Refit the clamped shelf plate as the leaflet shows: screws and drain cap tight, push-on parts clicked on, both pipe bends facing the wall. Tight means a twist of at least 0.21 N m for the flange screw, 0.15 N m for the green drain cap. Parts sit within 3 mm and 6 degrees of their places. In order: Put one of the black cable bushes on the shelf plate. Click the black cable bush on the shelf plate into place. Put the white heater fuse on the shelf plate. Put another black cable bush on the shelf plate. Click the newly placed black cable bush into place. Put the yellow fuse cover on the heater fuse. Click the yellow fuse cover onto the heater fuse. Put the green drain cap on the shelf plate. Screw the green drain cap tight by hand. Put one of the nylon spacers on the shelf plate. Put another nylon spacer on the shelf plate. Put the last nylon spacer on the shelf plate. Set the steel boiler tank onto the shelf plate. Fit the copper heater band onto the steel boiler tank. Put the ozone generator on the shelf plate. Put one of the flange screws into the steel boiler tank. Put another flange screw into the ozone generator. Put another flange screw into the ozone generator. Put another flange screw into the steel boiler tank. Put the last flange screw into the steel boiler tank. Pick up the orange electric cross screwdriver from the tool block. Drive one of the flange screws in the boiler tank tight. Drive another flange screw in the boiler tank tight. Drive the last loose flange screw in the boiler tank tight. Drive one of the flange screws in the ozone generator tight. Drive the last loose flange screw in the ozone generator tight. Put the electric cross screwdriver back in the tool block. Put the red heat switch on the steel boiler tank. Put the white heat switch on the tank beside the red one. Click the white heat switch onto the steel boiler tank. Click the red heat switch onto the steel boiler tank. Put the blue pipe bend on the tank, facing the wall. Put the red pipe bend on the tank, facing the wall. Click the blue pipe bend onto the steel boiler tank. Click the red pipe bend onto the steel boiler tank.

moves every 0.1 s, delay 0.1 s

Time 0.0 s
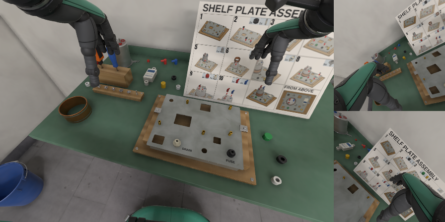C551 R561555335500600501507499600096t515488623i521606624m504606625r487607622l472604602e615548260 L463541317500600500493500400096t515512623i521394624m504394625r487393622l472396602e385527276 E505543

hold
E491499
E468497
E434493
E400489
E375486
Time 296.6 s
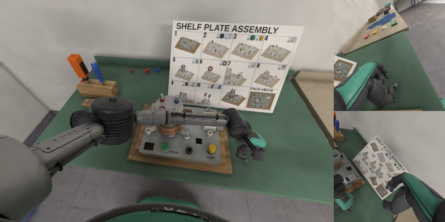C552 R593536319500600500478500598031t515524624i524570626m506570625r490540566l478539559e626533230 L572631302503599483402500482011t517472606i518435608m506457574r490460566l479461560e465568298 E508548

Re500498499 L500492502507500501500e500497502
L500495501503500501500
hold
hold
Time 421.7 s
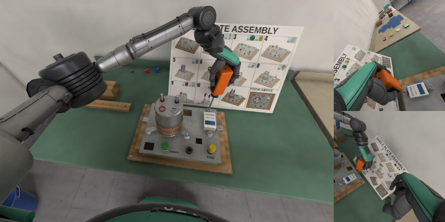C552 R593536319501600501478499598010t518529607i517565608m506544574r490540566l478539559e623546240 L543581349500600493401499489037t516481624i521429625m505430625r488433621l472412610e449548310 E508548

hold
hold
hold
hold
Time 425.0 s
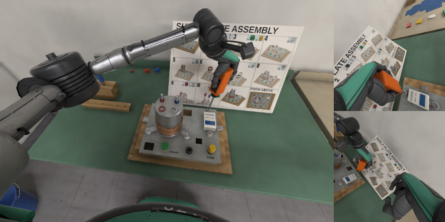C552 R593536319501600501478500598010t518529607i517565608m506544574r490540566l478539559e623546240 L544581349502600494419498441037t509481624i522430625m504429625r487431621l472412610e445548310 E508548

L500474501e502485503
L500466500e503481504
L498458501t504476494i499511497r500504499e503480503
L495451503e504477503
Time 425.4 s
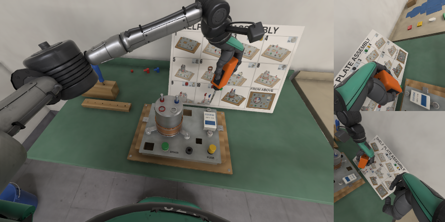C552 R593536319501600501478500598010t518529607i517565608m506544574r490540566l478539559e623545240 L544570349502600494419498441037t511481624i522429626m504429625r488431621l472412610e445542311 E508548

L487453508500497500500e498476502
L477467514500490501500t504476494
L466481520500484500500
L459493524500481500500
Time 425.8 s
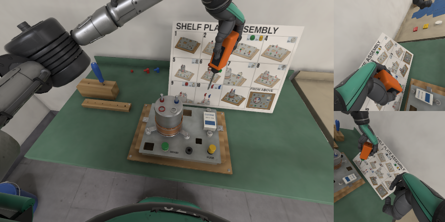C552 R593536319501600501478499598010t518529607i517565608m506544574r490540566l478539559e623546240 L537554354502600494425498434037t513481624i522428626m504429625r487431621l472412610e444534312 E508548

L455498526500480500500
L454499527500480500500
L454499527500481500500e475497497
L455499526499481500500t503477495i500513497r500504499e477496496
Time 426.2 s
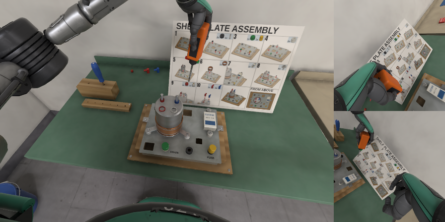C552 R593536319501600501478500598010t518529607i517565608m506544574r490540566l478539559e623546240 L518553364505600495447498415037t514480624i522428626m504429625r487431621l472412610e433534311 E508548

L455498526500481500500e480497496
L455498527500481501500e483496496
L455499527500481501500
L455498527500481500500
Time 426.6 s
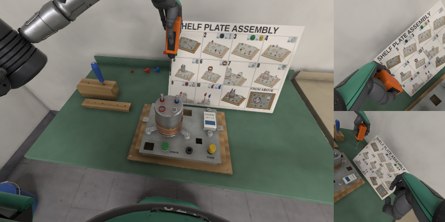C552 R593536319501600501478500598010t518529607i517565608m506544574r490540566l478539559e623546240 L498553376506600496473497404037t515481624i522428626m504429625r487432621l472412610e424533309 E508548

L454498526500481500500
L455499526500481500500
L455499526501481500500
L455498526501480500500
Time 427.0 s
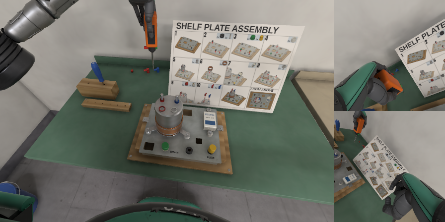C552 R593536319501600501478500598010t518529607i517565608m506544574r490540566l478539559e623546240 L479553387508600497501497400037t515481624i522428626m504429625r487432621l472412610e418532307 E508548

L455498526500480501500e497492498
L456498526500481501500
L456498527501481500500
L456499526501481500500t503477494i499513497r501504499
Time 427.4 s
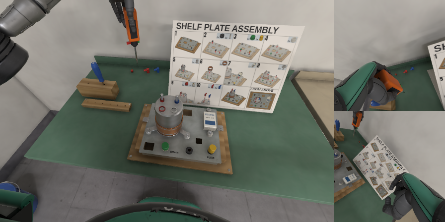C552 R593536319501600501478500598010t518529607i517565608m506544574r490540566l478539559e623546240 L460553398508600500529497404037t515481624i522428626m504429625r487432621l472412610e417530307 E508548

L455499524501481500500
L455500521501481500500
L456504515501481501500
L456508508501480501500
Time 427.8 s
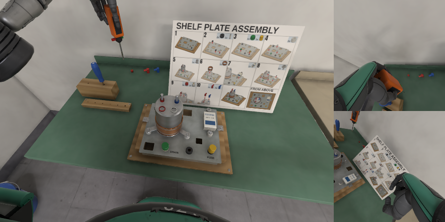C552 R593536319501600501478500598010t518529607i517565608m506544574r490540566l478539559e623546240 L440554407508600503555497416037t516480624i522428626m504429625r488433621l472412610e421528308 E508548

L455512500501480500500
L454515493500481500500e484503495
L455518488500481500500
L455519486501481500500
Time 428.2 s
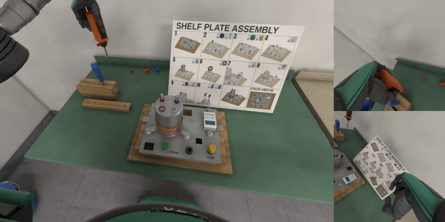C552 R593536319501600501478500598010t518529607i517565608m506544574r490540566l478539559e623546240 L421560407507600505576498435037t516480624i522428626m504429625r488433621l472412610e418529307 E508548

L455520484501481500500
L455520484500481501500
L458519485500482500500
L462517487500483500500
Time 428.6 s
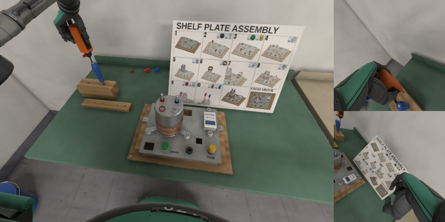C552 R593536319501600501478500598010t518529607i517565608m506544574r490540566l478539559e623546240 L402569400505600508591499459037t516480624i522428626m504429625r488433621l472412610e409533303 E508548

L472515490500488500500
L484514494500493500500
L495510497
L499504499
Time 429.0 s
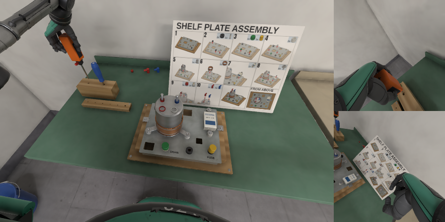C552 R593536319501600501478500598010t518529607i517565608m506544574r490540566l478539559e624546240 L392576397504600509596498474037t516480624i522428626m504429625r488433621l472412610e406536301 E508548

hold
hold
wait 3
L501498499
Lt501477495i499514497r501504499
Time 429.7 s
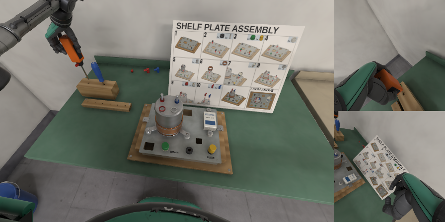C552 R593536319501600501478500598010t518529607i517565608m506544574r490540566l478539559e623546240 L392577397504600508596498474037t516480624i522428626m504429625r488433621l472412610e406537301 E508548

hold
hold
L500499498
L499500496
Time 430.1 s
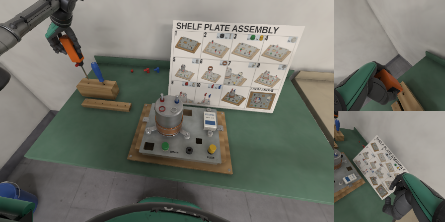C552 R593536319501600501478500598010t518529607i517565608m506544574r490540566l478539559e623546240 L392577397504600509596498474037t516481625i521428626m504429625r488433621l472412610e406537301 E508548

L499501495501501500500
L499501495
L499501495501501500500
L498501495
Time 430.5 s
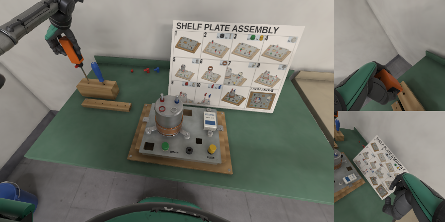C552 R593536319501600501478500598010t518529607i517565608m506544574r490540566l478539559e623546240 L392578395504599509596499473037t516481625i521428626m504429625r488433621l472412610e403538299 E508548

L499502495501501500500
L499502495
L499502496e495498496
L500503498t500477494
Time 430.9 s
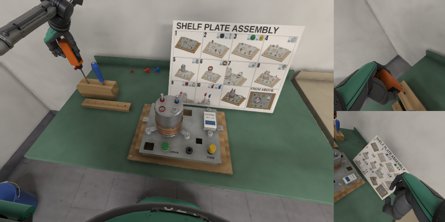C552 R593536319501600501478500598010t518529607i517565608m506544574r490540566l478539559e623546240 L391579393504599511596499472037t516481625i521428626m504429625r488433621l472412610e400539297 E508548

L500503500
L501505500
L500503500
hold
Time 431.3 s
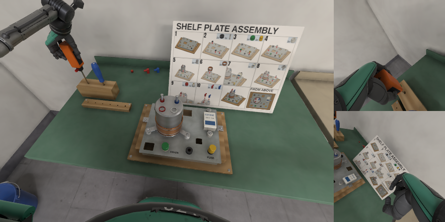C552 R593536319501600501478500598010t518529607i517565608m506544574r490540566l478539559e623546240 L391581393504599510596499472037t516481624i521428626m504429625r488433621l472412610e400539296 E508548

L500498499
hold
hold
L500509499
L500519499
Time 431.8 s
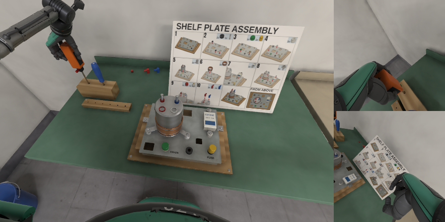C552 R593536319501600501478500598010t518529607i517565608m506544574r490540566l478539559e623546240 L391582393504599511596499472037t516480624i521428626m504429625r488433621l472412610e400539296 E508548

L500525499
L500524499
L500518499
L500511499
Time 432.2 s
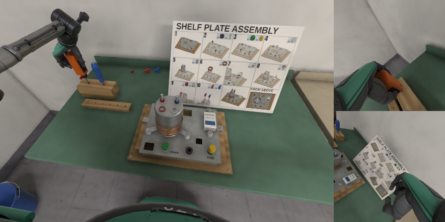C552 R593536319501600501478500598010t518529607i517565608m506544574r490540566l478539559e623546240 L391593393504599510596499472037t516480624i521428626m504429625r488433621l472412610e400543296 E508548

L501507499
L501505499
L500502500
hold
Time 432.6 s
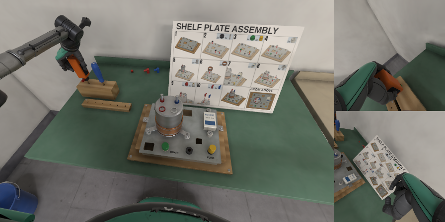C552 R593536319501600501478500598010t518529607i517565608m506544574r490540566l478539559e623546240 L391596393504599511596499472037t516480624i521428626m504429625r488433621l472412610e400545296 E508548

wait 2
L500501500t500488498i500507499m500503499r500502499
Lt499500500i500501500m500501500r500501500l500499500
Lt500501500i500499500m500499500r500499500
L500501499t500501500i500498500m500498500r500498500l500498499
Lt500501500i500497500m500497500r500497500l500498499
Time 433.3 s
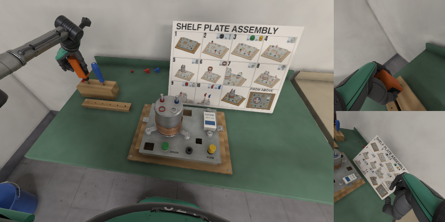C552 R593536319501600501478500598010t518529607i517565608m506544574r490540566l478539559e623546240 L391596393504599511596499472040t516483625i521427626m504429626r488433621l472411609e400545296 E508548

Lt500502500i500497500m500497500r500497500l500497499
Lt500507500i500492500m500491500r500488501l500493498
Lt499508500i500491500m500489500r500486501l500492497
Lt499506500
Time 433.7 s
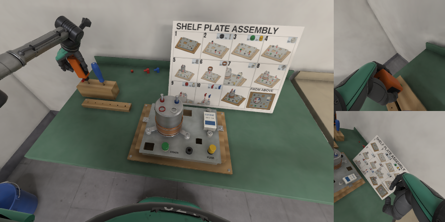C552 R593536319501600501478500598010t518529607i517565608m506544574r490540566l478539559e623546240 L391596393504599510596499472047t516485625i521422626m504424626r488427621l472407608e400545296 E508548

Lt500502500r500495500l500497499
Ll500501500
Ll500502501
L500494500l500502501
